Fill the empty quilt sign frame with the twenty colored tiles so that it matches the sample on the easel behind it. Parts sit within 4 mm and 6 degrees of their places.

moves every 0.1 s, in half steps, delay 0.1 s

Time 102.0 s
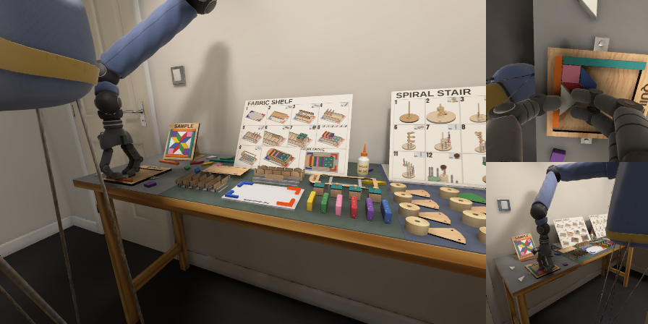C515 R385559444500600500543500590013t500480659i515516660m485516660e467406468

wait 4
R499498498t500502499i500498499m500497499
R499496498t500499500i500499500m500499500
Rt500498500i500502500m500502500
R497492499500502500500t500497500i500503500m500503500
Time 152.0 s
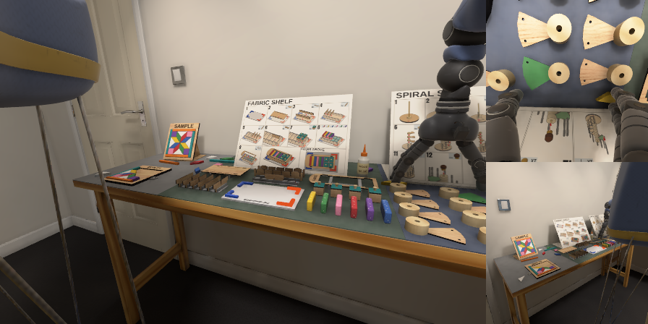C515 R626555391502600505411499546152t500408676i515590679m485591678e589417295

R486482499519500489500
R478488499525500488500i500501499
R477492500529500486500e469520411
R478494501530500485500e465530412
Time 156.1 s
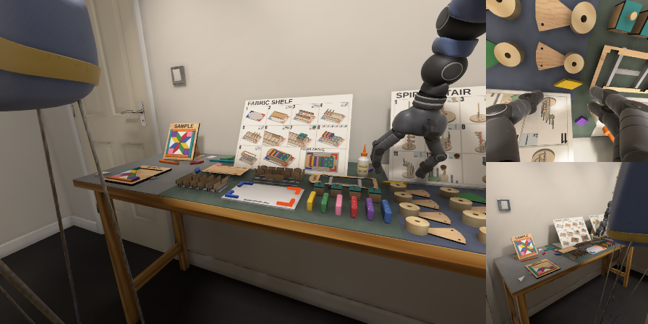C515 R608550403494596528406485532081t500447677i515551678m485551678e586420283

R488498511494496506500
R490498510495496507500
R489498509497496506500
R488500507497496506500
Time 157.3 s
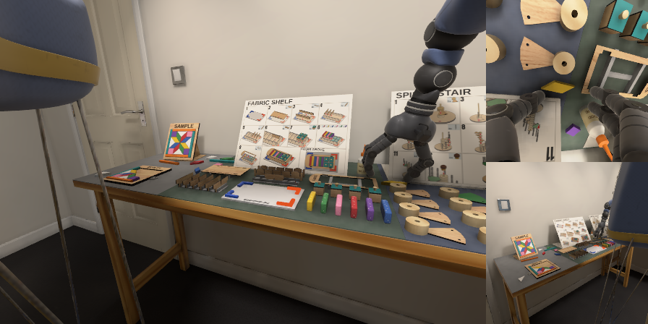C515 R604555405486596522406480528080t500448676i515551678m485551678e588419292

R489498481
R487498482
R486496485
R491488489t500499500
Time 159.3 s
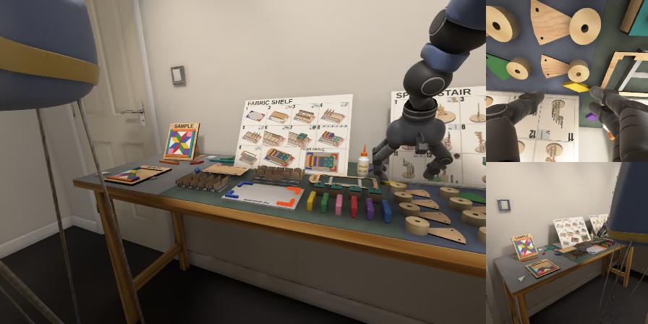C515 R608551396524589540412503547081t500447676i515551678m485551678e577424264

hold
hold
hold
R499502503
R502506503
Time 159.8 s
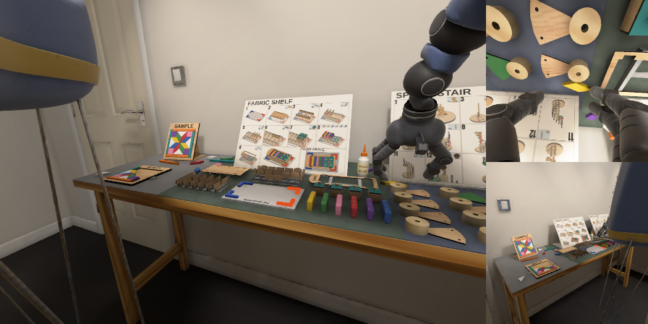C515 R609551396524588540412503547081t500447676i515551678m485551678e577424264

R502512503e504510511
R502516503e505510513
R501512506e507506517
R503506510e508504518
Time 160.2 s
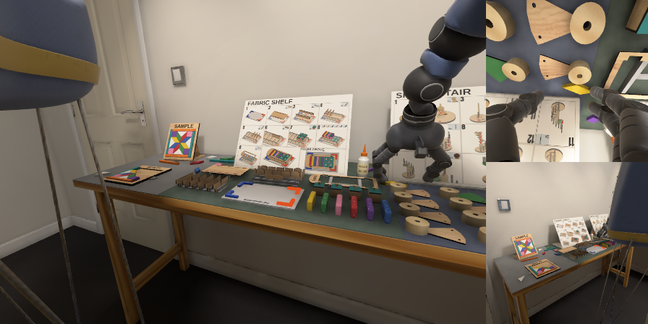C515 R610554398524588540412503547081t500447676i515551678m485551678e578425266

R504500514e509502520
R506498515e510500522
R508498514e509502520
R510498510e506506515
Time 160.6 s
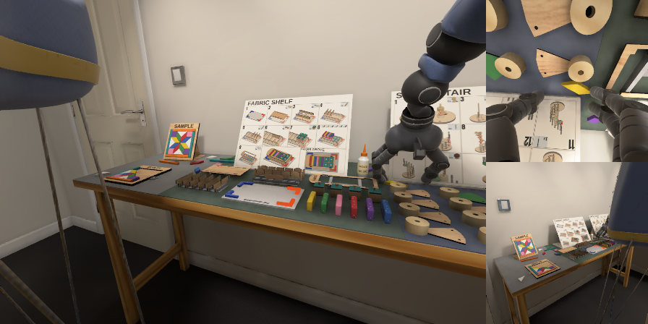C515 R611555400524588540412503547081t500447676i515551678m485551678e580425269

R514496504
R516496495
R516496491
R517496490
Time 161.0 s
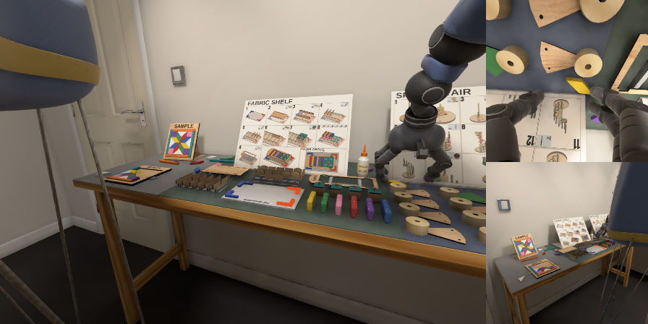C515 R614555401524588540412503547081t500447676i515551678m485551678e580425270

R517498490
R517498490
R515498494
R511498496
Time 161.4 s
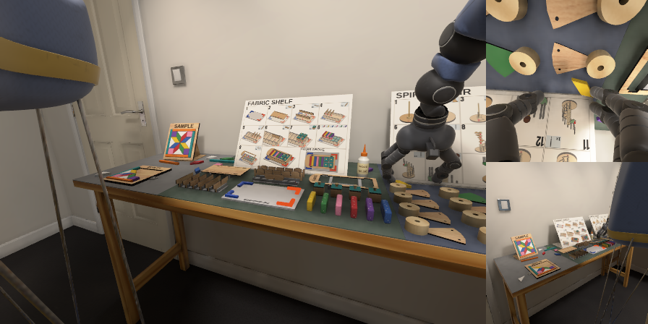C515 R618555399523588540411502546084t500447676i515551678m485556678e579425269

R508498498m500493500
Rm500490500
Rm500488500
R502496499499502498500m500486500
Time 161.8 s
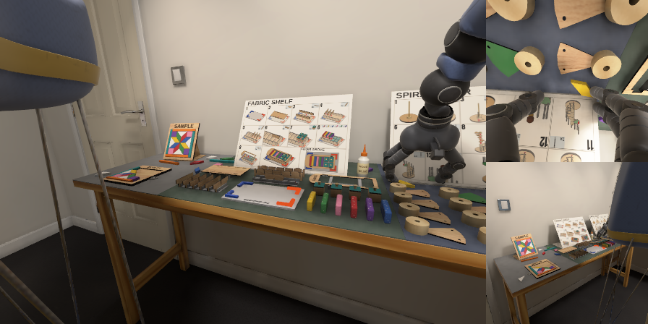C515 R619555398523588540411502546086t500447676i515551678m485559678e579425269

Rm500484500
Rm500483500
Rm500482500
R500498500m500481500
R494498501m500479499e501508506
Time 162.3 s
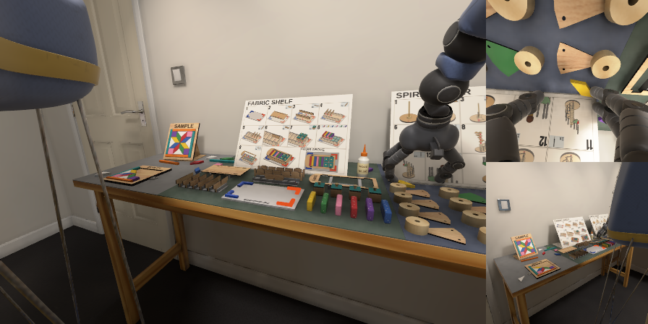C515 R618555398523589540411502546085t500447676i515551678m485557678e579424269

R489498502m500479499e500510504
R485496502m500480498
R486488496m500482498
R491478492
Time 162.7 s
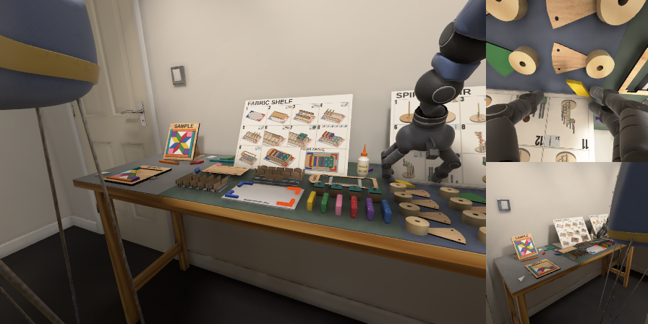C515 R615554399524589540411503546080t500447676i515551678m485548678e579425268

R495476491
R494480494m500507501
Rm500513501
Rt500501500m500513501
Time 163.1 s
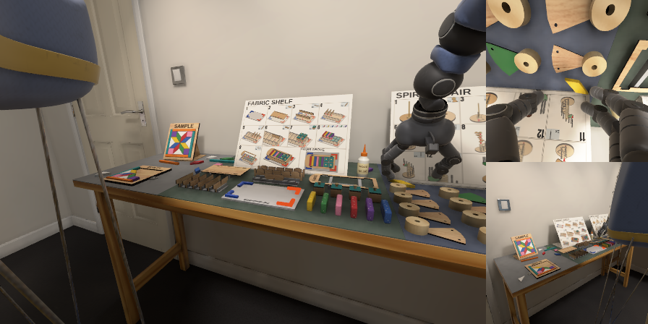C515 R615551397524588540412503547078t500447676i515551678m485544678e578424266

hold
R498496501
hold
hold
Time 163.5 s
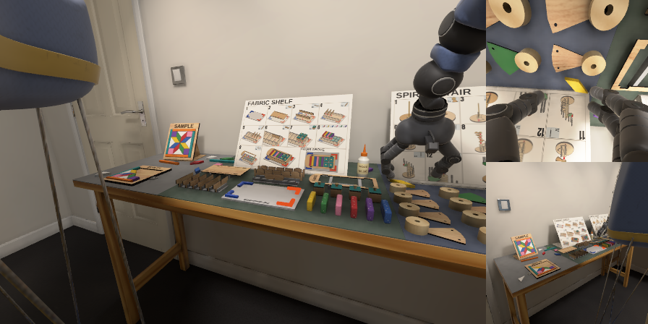C515 R615550398524589540412503547081t500447676i515551678m485551678e578424266

R494496501498498504500
R489496504493494508500
R485498506488490516500
R482498508485488522500e524494553
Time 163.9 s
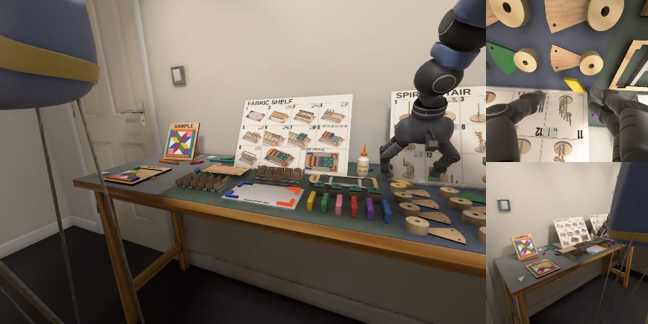C515 R613550398517591537410499543081t500447676i515551678m485551678e580422270

R482498508484486523500
R480498509485486525500
R480498509485486525500
R482498508485488522500
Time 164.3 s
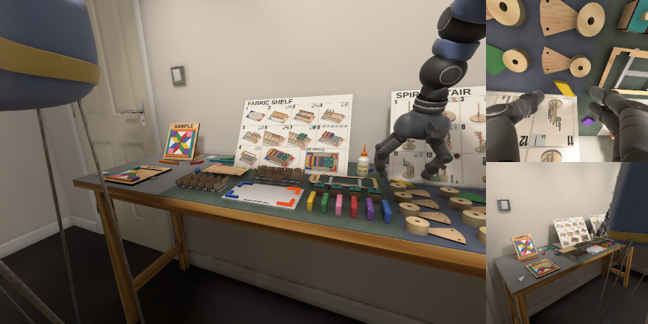C515 R609551400497596528407487535081t500448676i515551678m485551678e585420281

R487504505489490518500
R492510502494494510500
R495514499
R495512496498500501500
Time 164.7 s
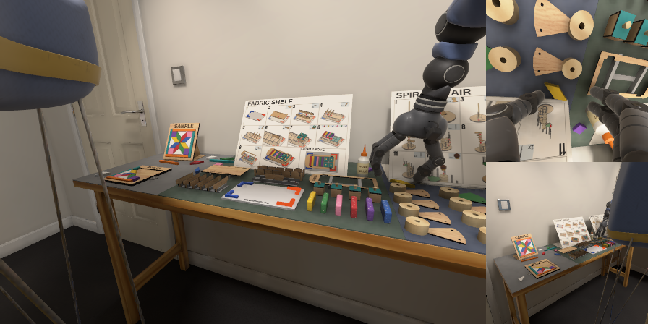C515 R607553401488597523407481531081t500448676i515551678m485551678e587419288

R492506491
R489500488
R486498485
R487496486e496508489
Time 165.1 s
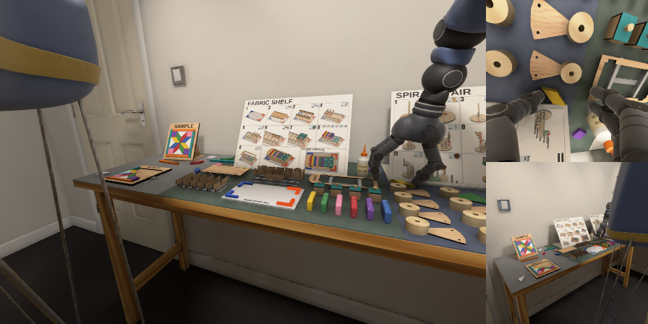C515 R605555399488597522407481531081t500448676i515551678m485551678e587419287

R490496490
R493492495498500501500
R500484500492500498500
R506478506485500495500
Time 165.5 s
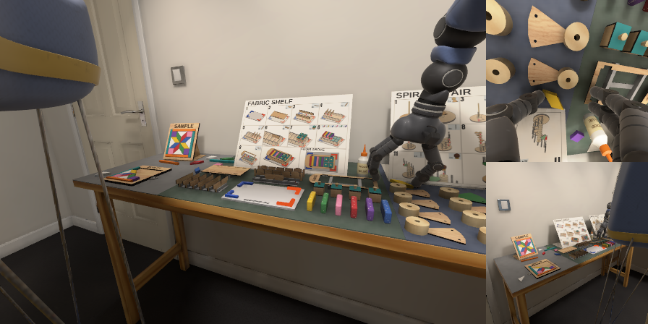C515 R604554398488597521407481531081t500448676i515551678m485551678e587419287

R507478508484498496500
R505482504485498497500
R503488501
hold
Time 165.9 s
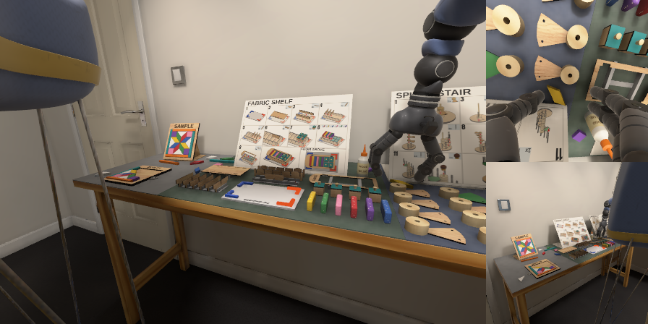C515 R606550399490599511406487532081t500448676i515551678m485551678e589417293

hold
hold
R498498501t500509494i500492494m500492494
Rt500512488i500488488m500488488
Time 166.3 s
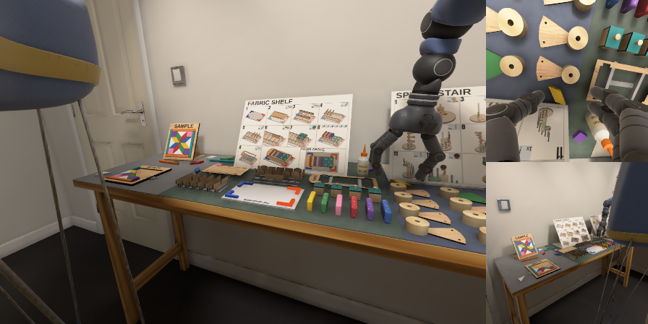C515 R606550398490599511406487532080t500448676i515550678m485550678e589417294

R500498500497498499500t500512486i500487484m500487484
R503498501497496499500t500512488i500488488m500488488
R502498503497496499500i500489494m500489494
R503498501497496499500i500491498m500491498
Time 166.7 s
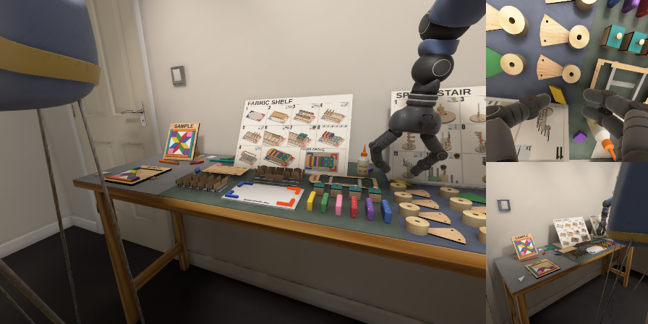C515 R607551399490599509406488531045t500465660i515533661m485533661e590417296

R503498501497496499500t500502499
R504498502497494499500t500503500
R504502502497494499500t500494503
R504506502497496499500t500500499i500497499m500497499
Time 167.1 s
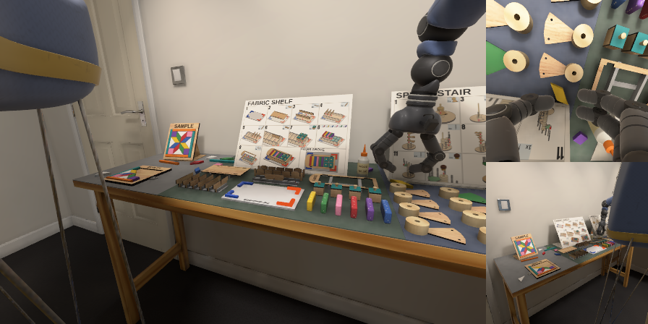C515 R608551400490599506404488527034t500469659i515526660m485526660e590416300

R504510502497496499500t500505500i500499500m500499500
R504512502498494501500t500505499m500499500
R504512502498494501500t500505499i500498500m500498500
R504512502497494499500t500502500i500501500m500501500
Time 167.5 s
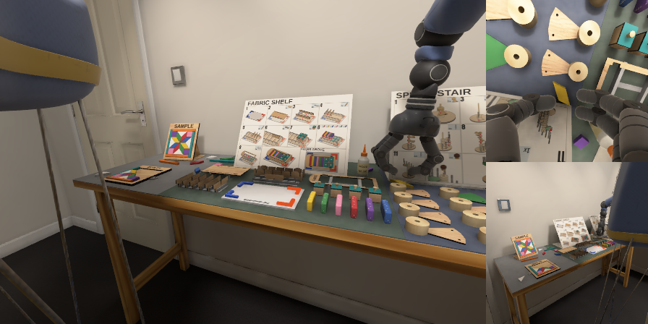C515 R609554401489599505404488524030t500472659i515524660m485524660e591416304

R504512502497494499500i500501500m500501500
R504510502497496499500
R503506501
R499502498
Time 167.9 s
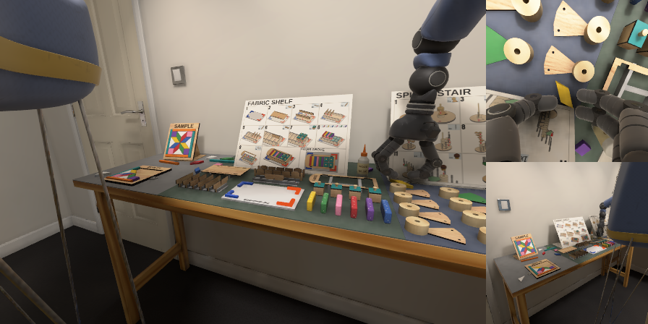C515 R610557402489599502403489521029t500473659i515525660m485525660e592416309

hold
hold
hold
hold
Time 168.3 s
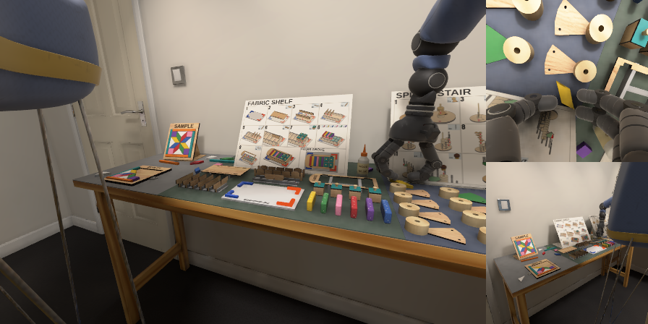C515 R610558401489599502403489521029t500473659i515525660m485525660e592416309

hold
hold
hold
R498496497
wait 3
R496500498500498500500
R496504498
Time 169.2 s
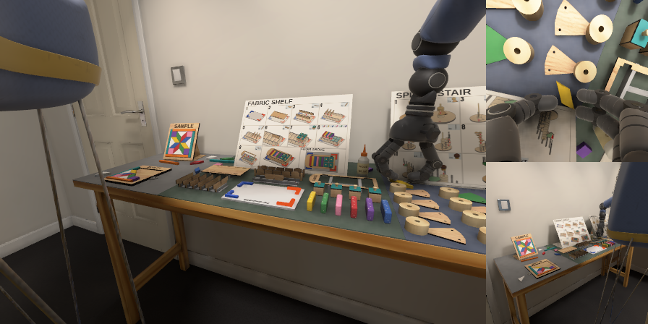C515 R610558401489599502403489521029t500473659i515525660m485525660e592416309

R496508498
R495510499
R496510500
R497506499
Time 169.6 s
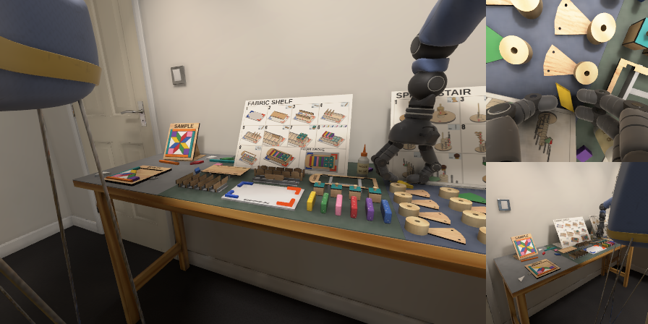C515 R610561401489599502403489520029t500473659i515525660m485525660e592415311

hold
hold
hold
Rt500505500i500495500m500495500
hold
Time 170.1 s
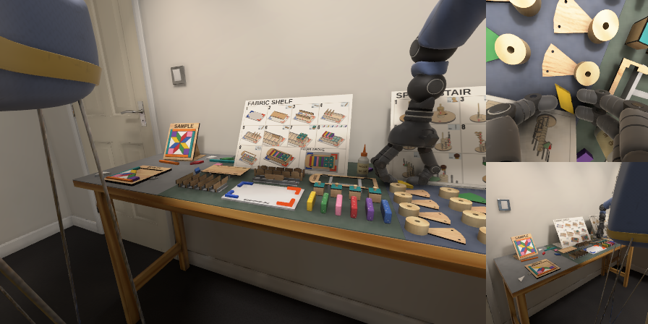C515 R610561401489599502403489520029t500474659i515525660m485525660e592415311

Rt500504500i500495500m500495500
Rt500503500i500495500m500495500
Rt500503500i500495500m500495500
Rt500498500i500495500m500501500
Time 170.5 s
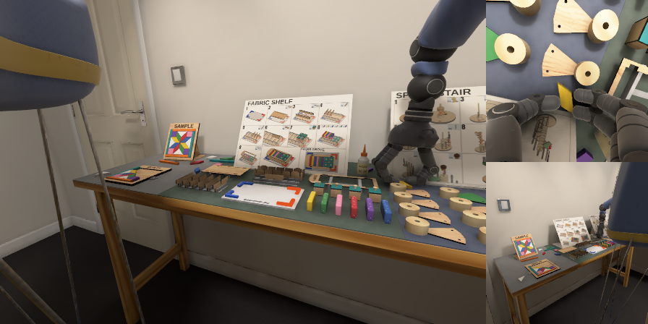C515 R610561401489599502403489520016t500479659i515517660m485519660e592415311

Ri500495500m500501500
Ri500495500
Ri500495500
Rt500503499i500500499m500499499
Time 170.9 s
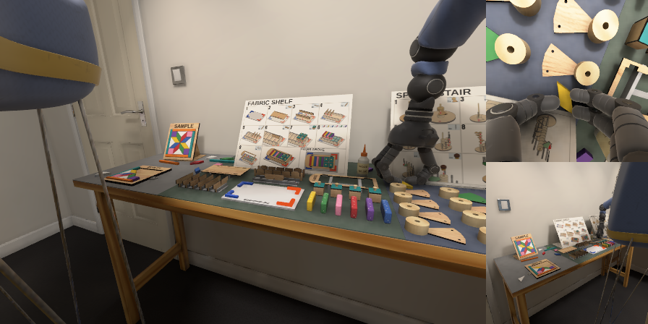C515 R610561401489599502403489520017t500476659i515513660m485519660e592415311

Rt500505498i500499499m500497499
Rt500507497i500498498m500496498
R498496497i500496498
R497496495t500506498i500495498m500496499
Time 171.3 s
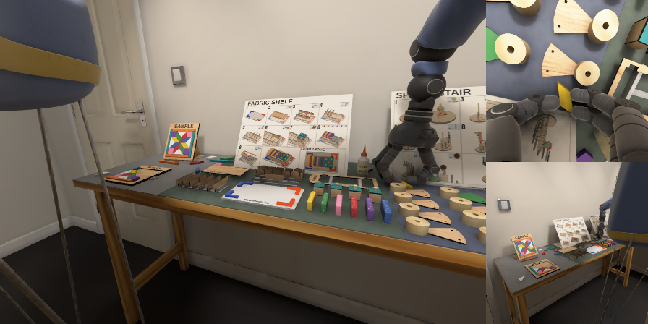C515 R610561401489599502403489520015t500478659i515514660m485518660e592415311

Ri500494497
R497496495
R497498495
hold
